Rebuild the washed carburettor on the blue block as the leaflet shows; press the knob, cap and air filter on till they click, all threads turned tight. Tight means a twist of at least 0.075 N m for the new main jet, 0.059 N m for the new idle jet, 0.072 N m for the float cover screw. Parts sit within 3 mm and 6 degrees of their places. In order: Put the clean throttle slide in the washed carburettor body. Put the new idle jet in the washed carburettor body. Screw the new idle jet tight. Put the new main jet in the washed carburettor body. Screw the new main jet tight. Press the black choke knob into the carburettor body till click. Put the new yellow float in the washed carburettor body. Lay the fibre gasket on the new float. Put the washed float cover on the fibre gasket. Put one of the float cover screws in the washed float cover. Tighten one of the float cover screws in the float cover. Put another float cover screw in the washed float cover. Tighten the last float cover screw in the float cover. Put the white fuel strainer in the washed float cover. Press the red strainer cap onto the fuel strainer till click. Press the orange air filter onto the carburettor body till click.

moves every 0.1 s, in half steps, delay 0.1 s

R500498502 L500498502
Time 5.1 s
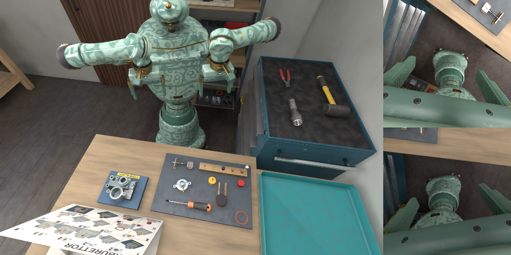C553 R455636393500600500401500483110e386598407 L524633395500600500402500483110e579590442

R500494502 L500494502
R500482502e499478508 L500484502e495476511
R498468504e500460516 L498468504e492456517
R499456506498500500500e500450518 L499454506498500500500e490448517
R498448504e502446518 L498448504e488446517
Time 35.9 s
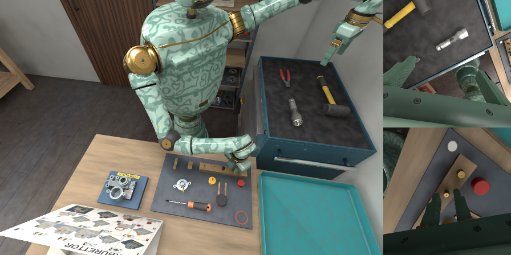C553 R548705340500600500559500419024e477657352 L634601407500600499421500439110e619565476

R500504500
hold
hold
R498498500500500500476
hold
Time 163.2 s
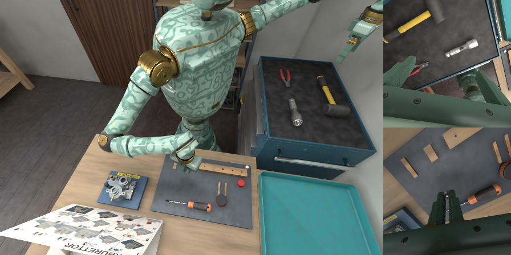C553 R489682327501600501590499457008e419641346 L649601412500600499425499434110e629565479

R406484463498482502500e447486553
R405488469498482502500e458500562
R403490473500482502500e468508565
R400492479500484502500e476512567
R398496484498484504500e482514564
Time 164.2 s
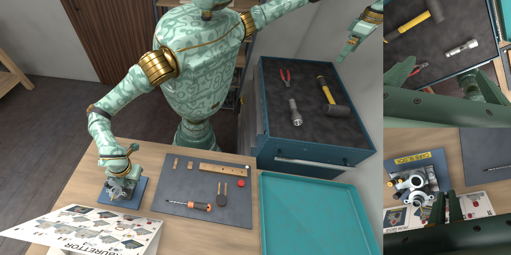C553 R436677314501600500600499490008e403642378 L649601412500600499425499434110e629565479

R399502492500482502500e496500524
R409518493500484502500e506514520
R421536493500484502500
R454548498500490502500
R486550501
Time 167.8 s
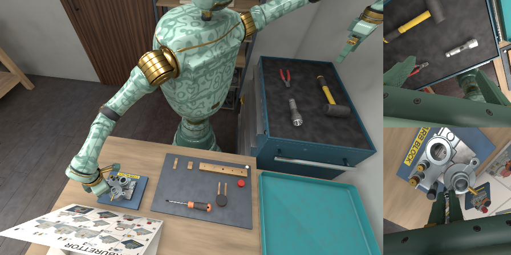C553 R411692312499600500550501413008e410651383 L649601412500600499425500434110e629565479

R500498498498602500500
R500498498498602500500e492492503
R500498498498604500500
R500498498498602500500e492490501
R500498498498602500500
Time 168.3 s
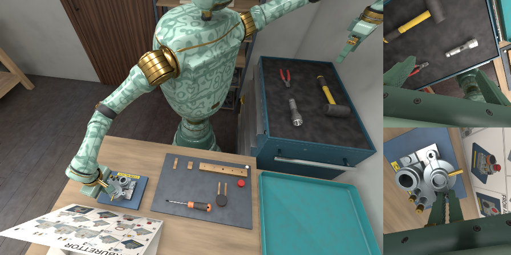C553 R411692312499600500455500411008e407647384 L649601412500600499425500434110e629565479

R500498498498602500500e492490501
R500498498498602500500
R500498498498604500500e494492501
R500498498498604498500
R500498498498602498500
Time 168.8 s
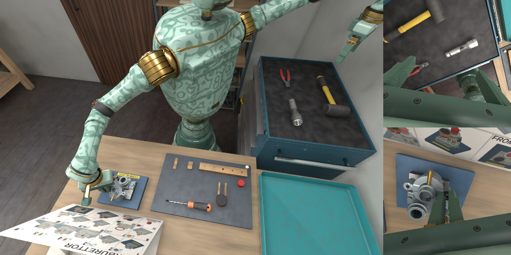C553 R411692312499600500401499489008e405644384 L649601412500600499425500434110e629565479

R498498498500602500500e494490499
R498498496500602500500
R498498496498602500500
R498498496498602500500e494492501
R498498496498604500500
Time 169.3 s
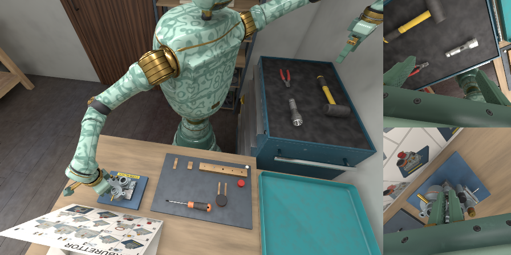C553 R412692312500600501436499577008e402641384 L649601412500600499425500434110e629565479

R498498498498604500500e494492501
R498498498498596502500
R498498498498558502500
R498498498498518500500
hold
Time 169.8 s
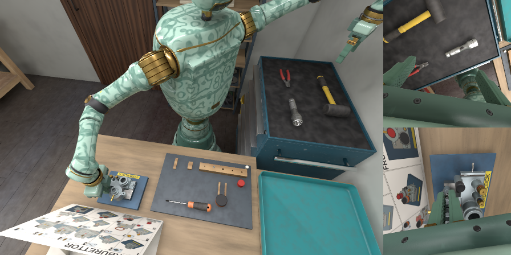C553 R412692312499600500497500600008e401639384 L649601412500600499425500434110e629565479

hold
R500500500500500500500
hold
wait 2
R500500500500500500510
R500500500500500500505
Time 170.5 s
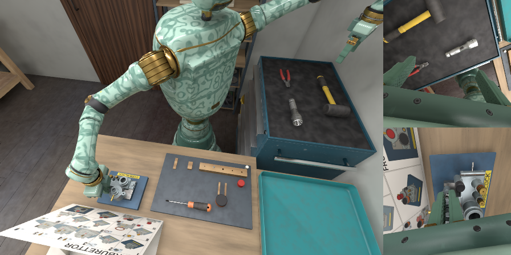C553 R412692312499600500498500600014e401639384 L649601412500600499425500434110e629565479

hold
hold
R498498500500482500500
R498498500500442500500
R498498500500410500500e506510501
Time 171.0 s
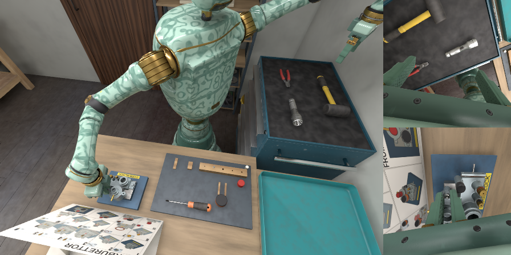C553 R411692312499600500477500597013e401639384 L649601412500600499425500434110e629565479

R500498500500400500500
R500500500500398500500e508512499
R500500500500398500500
R500500500500396502500e508512499
R500500502500396502500
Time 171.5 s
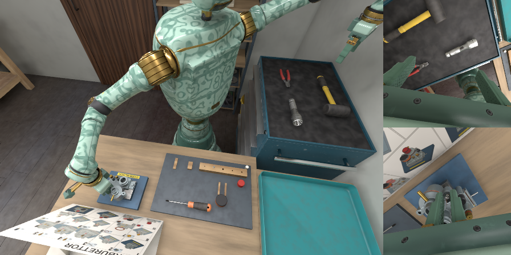C553 R411692312499600500406499535013e403642384 L649601412500600499425500434110e629565479

R500500502500398500500e510514499
R500498500502398500500
R500498500500398500500e508512497
R500500500500398500500
R500500500500398502500e510512499
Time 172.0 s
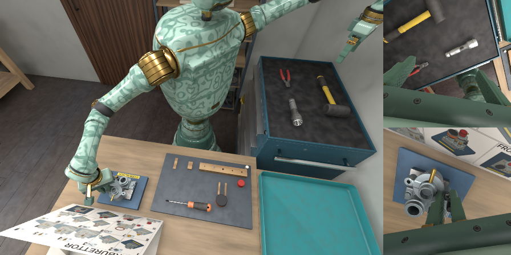C553 R411692312500600500419500441013e405646384 L649601412500600499425500434110e629566479

R498500500500398502500
R500500502500396500500e512514499
R500500502500396500500
R500500500500398500500e510512499
R500500500500398500500
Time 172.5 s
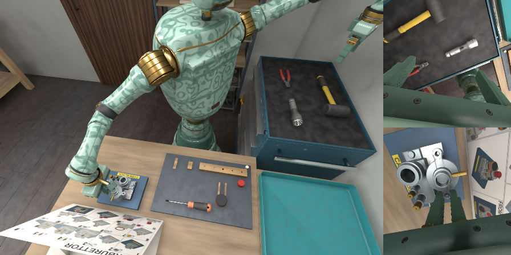C553 R411692312500600500506500400013e408649384 L649601412500600499425500434110e629565479

R500500500500398500500e510512497
R500500500500398502500
R500500500500398502500e512512499
R500498502500398500500
R500498502500398500500e512512499
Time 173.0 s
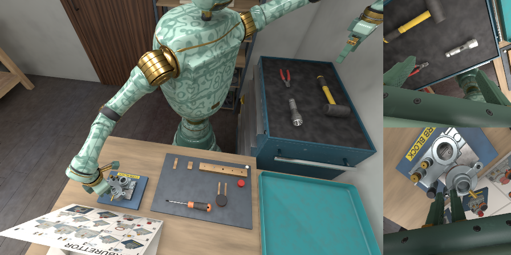C553 R411692312499600500586501449013e411652383 L649601412500600499425500434110e629565479

R500500500500396500500
R500500500500412500500e512512497
R498500500500454500500
hold
hold
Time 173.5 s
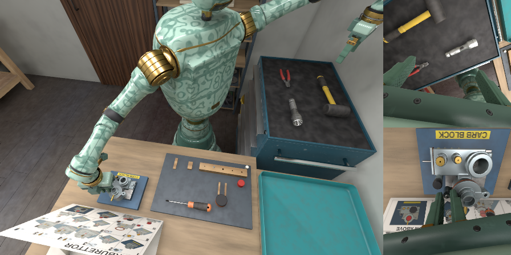C553 R411692312499600500600501508013e413654383 L649601412500600499425500434110e629565479

R500500500500500500487
hold
hold
hold
R500498500500518500500
R500498500500558500500
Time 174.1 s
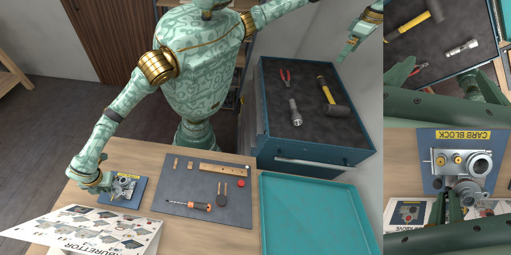C553 R411692312499600500600501506008e413654383 L649601412500600499425500434110e629565479

R500498500500590500500e490490501
R500498500500600500500
R500498500500602500500e490490501
R500498500500602500500
R498498500500604500500e490490501
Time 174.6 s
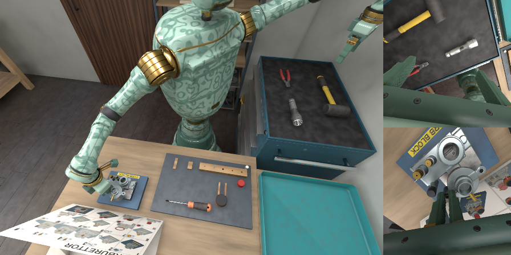C553 R411692312499600500569500427008e410651384 L649601412500600499425500434110e629565479

R498498500500604500500
R498498500500602500500e490488501
R498498500500602500500
R498498500500602502500e490488501
R498498500500602502500
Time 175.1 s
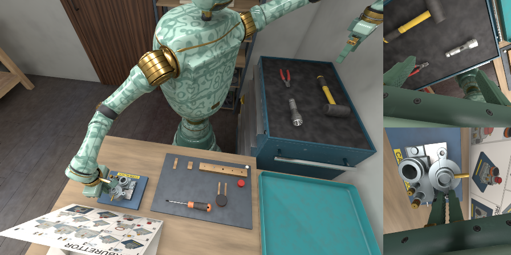C553 R411692312500600500477500403008e407648384 L649601412500600499425500434110e629565479

R498498500500602500500e492490501
R498498500500604500500
R498498500500602500500
R498498500498602500500e492490501
R498498500500602500500
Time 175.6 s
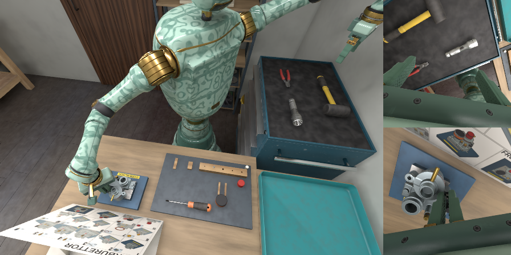C553 R411693312500600500406500466008e405644384 L649601412500600499425500434110e629566479

R498498500500602500500e494490501
R498498500500604500500
R498498500498604500500e492490501
R498498500498602500500
R498498500500602500500e494490499
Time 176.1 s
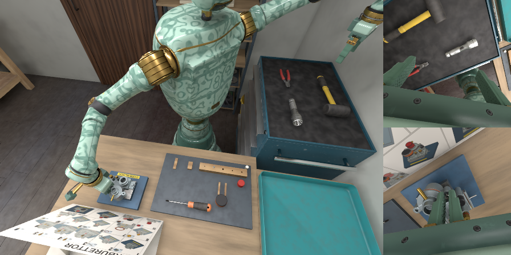C553 R411693312500600500420500561008e402641384 L649601412500600499425500434110e629566479

R498498500500602500500
R498498500500602500500
R498498500500586500500e494490499
R498498500500546502500
hold
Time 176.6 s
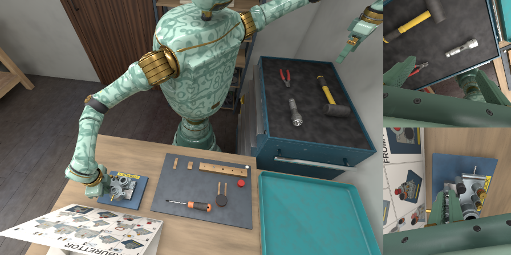C553 R411693312500600500495500600008e401639384 L649601412500600499425500434110e629565479

R498498500498502500500
hold
hold
R498498500500498500510
R498498500500498500505
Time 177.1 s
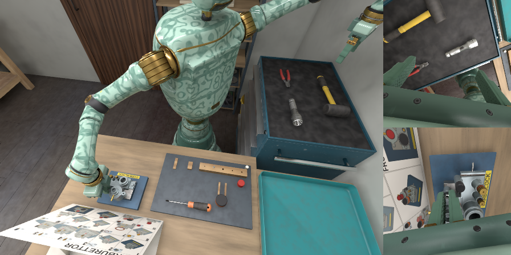C553 R411693312500600500498500600008e401639384 L649601412500600499425500434110e629565479

hold
R500498500
R500498500500484500500
R500500500500444502500e506508499
R500500502500410502500
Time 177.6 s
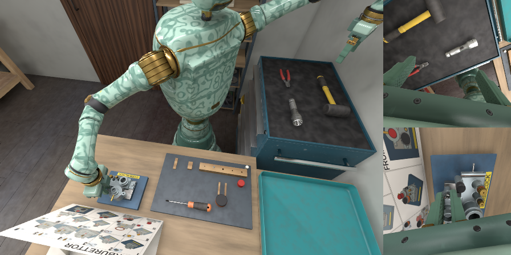C553 R411692312499600500486500599013e401639384 L649601412500600499425500434110e629565479

R502500502500398500500e508514501
R500500500502398500500
R500500500502398500500e508512497
R500500500500396500500
R500500500500396500500
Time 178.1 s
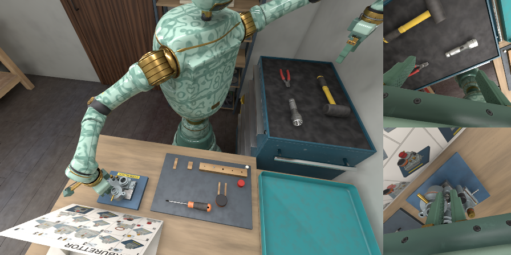C553 R411692312499600500410499544013e403643384 L649601412500600499425500434110e629565479

R500498500500398500500e508512499
R500500500500398500500
R500500500500398502500e510512499
R500500502500398502500
R500500502500398500500e508512499
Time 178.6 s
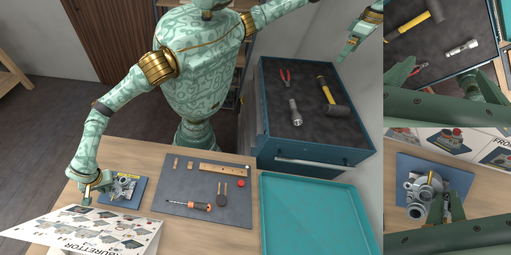C553 R411692312499600500414499449013e406646384 L649601412500600499425500434110e629565479

R500500500502398500500
R500498500500398500500e510512497
R500498500500398500500
R500500500500398500500e512512499
R500500500500396500500
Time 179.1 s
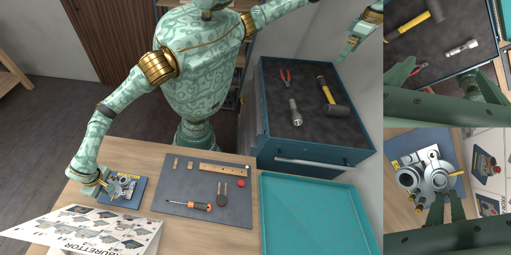C553 R411692312500600500495500400013e408649384 L649601412500600499425500434110e629565479

R500500502500396500500e510512499
R500500502500398502500
R500500500500398500500e512514499
R500500500500398500500
R500500500500398500500e512512499
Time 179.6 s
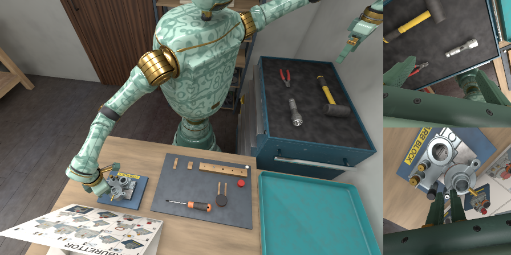C553 R411692312500600500581500442013e411652383 L649601412500600499425500434110e629565479

R500500500500398500500
R500500500500414500500e510510499
R498500502500454500500
hold
R500498500
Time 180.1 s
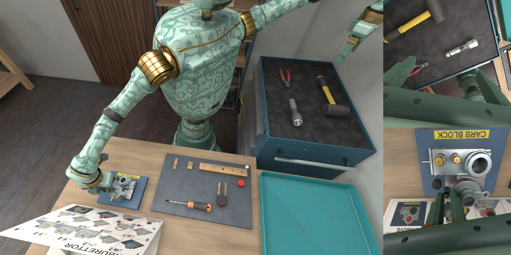C553 R411692312499600500600501508013e413654383 L649601412500600499425500434110e629565479

R500498500500500500487
hold
hold
hold
R500500500500518500500
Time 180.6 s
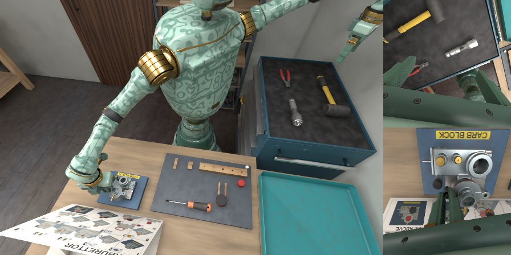C553 R411692312499600500600501508008e413654383 L649601412500600499425500434110e629565479

R500500500500558500500e496496500
R500500500500590500500
R500500500500600500500e490490503
R500500500498602500500
R500500500498604500500e490490503
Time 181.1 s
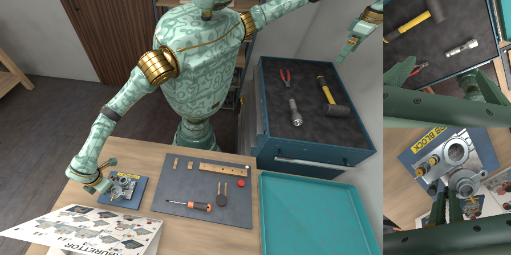C553 R411692312499600500576500435008e410651384 L649601412500600499425500434110e629565479

R500500500500602500500
R500500500500602500500e490490499
R500500500500604500500
R498500500500602500500e492490501
R498498500500602500500
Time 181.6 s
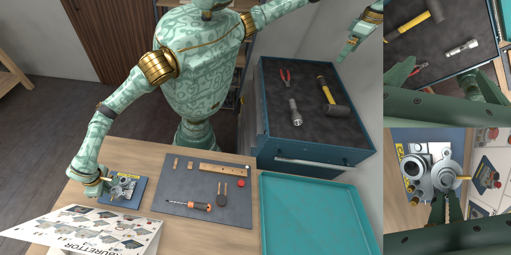C553 R411692312499600500477500403008e408648384 L649601412500600499425500434110e629565479

R498498500500602500500e492490501
R500498500500602500500
R500498500500602500500e492490501
R498498500498604500500
R498498500498604500500
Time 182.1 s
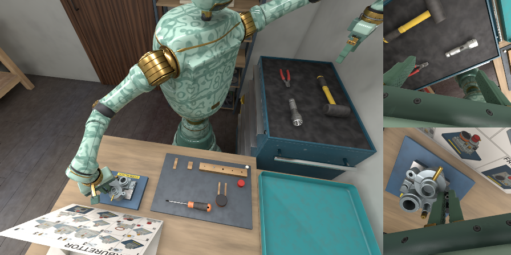C553 R411693312499600500410499457008e405645384 L649601412500600499425500434110e629565479

R498498500500602500500e492490501
R498498500500602500500
R500498500500602500500e494490501
R500498500498602500500
R500498500498602500500
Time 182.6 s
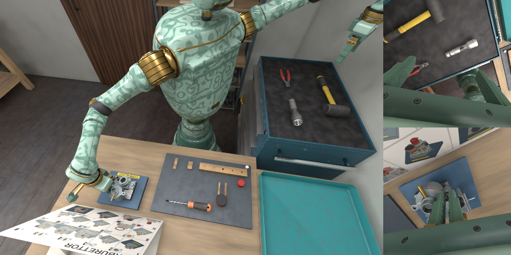C553 R411693312499600500415499552008e403642384 L649601412500600499425500434110e629565479

R498498500500602498500e492490501
R498498500500604498500
R500498500498604500500e494490501
R500498500498586502500
R500498500500544500500
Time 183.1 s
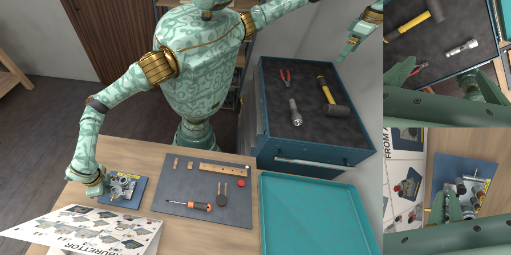C553 R411693312499600500492500600008e401639384 L649601412500600499425500434110e629565479

R500498500500512500500
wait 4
R500496498
hold
hold
R500500500
hold
hold
hold
R500500500500500500510
R500500500500500500505
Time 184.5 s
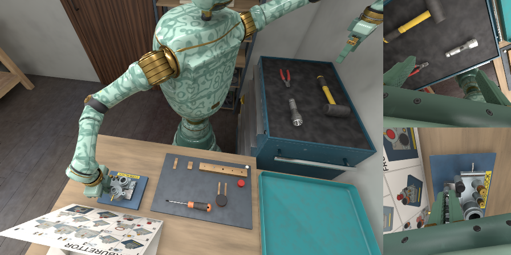C553 R411693312499600500497500600008e401639384 L649601412500600499425500434110e629565479

hold
hold
R500498502500490500500
R500498500500452500500
R500498498500414500500e506510499
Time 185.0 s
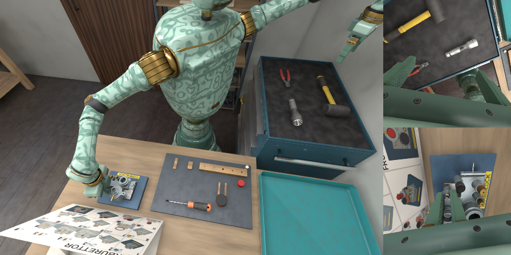C553 R412693312499600500489500599013e401639384 L649601412500600499425500434110e629565479

R500498500500400500500
R500498500500398500500e508512501
R498498500502396500500
R500500500502398500500e508512499
R500500500500398500500
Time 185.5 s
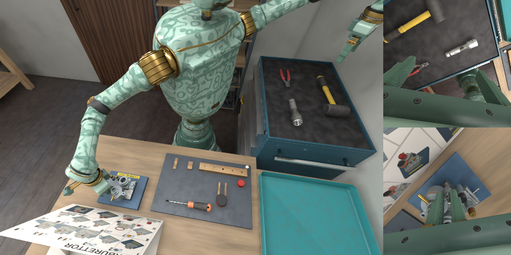C553 R411692312499600500412499547013e403642384 L649601412500600499425500434110e629565479

R500500500500398500500e508512501
R500500502500398500500
R500500502500398500500e508512499
R500500500500396502500
R500500500500396502500e510512497
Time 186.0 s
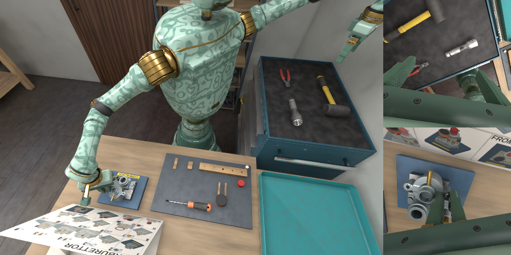C553 R411692312500600500412500453013e405645384 L649601412500600499425500434110e629565479

R500500500500398500500
R500500500500398500500e510512499
R500498500500398500500
R500498500500398502500e510512499
R500500500500398502500
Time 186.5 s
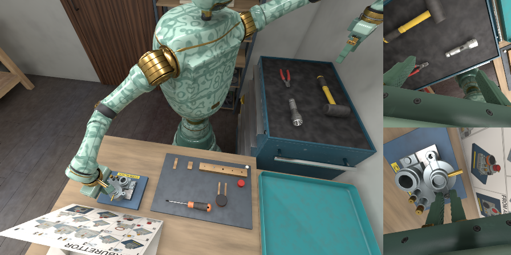C553 R411692312499600500492500400013e408648384 L649601412500600499425500434110e629565479

R500500502500398500500e510514499
R500500502500398500500
R500500500500398500500e512512497
R500500500500396500500
R500500500500396500500e512512497
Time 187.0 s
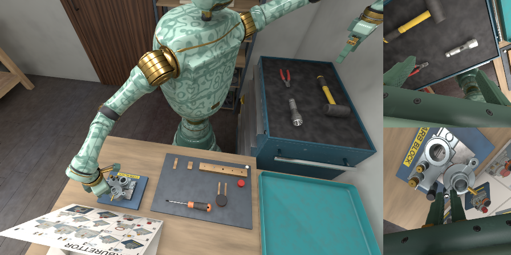C553 R412692312499600500579500438013e410651384 L649601412500600499425500434110e629565479

R500500500500398500500
R498500502500408500500e510510497
R498498502500446500500
R500498500
R500500500500498500500
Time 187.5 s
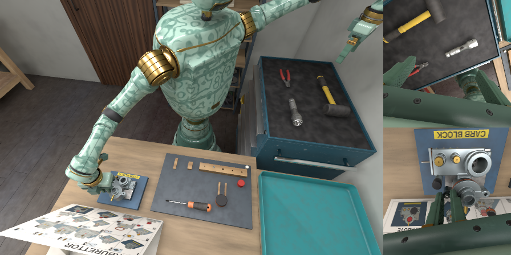C553 R411692312500600500600500507013e412653383 L649601412500600499425500434110e629565479

R500500500500500500487
hold
hold
hold
R500500500500510500500
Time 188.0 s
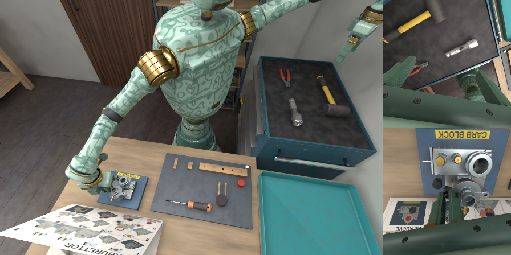C553 R411692312500600500600500507008e412653383 L649601412500600499425500434110e629565479

R500500500500548500500
R500500500500586500500e492492501
R500500500500600500500
R500498500500602500500e492490501
R500498500500602500500
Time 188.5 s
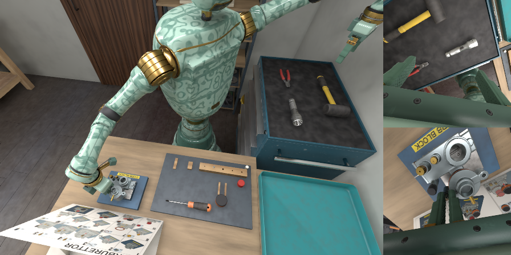C553 R411692312500600500578500438008e410651384 L649601412500600499425500434110e629565479

R500498500500602500500e490490501
R500498500500602500500
R500498500500604500500e490490501
R500498500500604500500
R500498500500602500500e492488501
